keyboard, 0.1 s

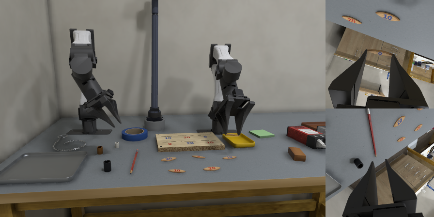R -154 205 701, 54 80 -24, 84 -54 10, 22. L 236 242 718, 3 69 -72, 97 14 17, 46. Camera 334, 0 22 98, 100 0 0

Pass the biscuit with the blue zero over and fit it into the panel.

R> d15 s1 q2 l2 L> a10 r2 k1 e4 x1
